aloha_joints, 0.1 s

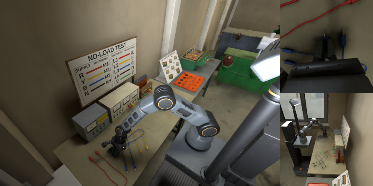R joints -36 48 99 42 22 -81, 454 343 18, 8 36 -93, 98 -20 0, 11. Torso joints 509. Base. Camera 67 616 872, 47 -63 -62, -79 -61 2
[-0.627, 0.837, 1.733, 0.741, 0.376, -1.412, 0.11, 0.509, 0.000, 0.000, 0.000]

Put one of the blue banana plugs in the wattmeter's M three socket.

[-0.626, 0.800, 1.748, 0.707, 0.392, -1.377, 0.00, 0.510, 0.000, 0.000, 0.000]
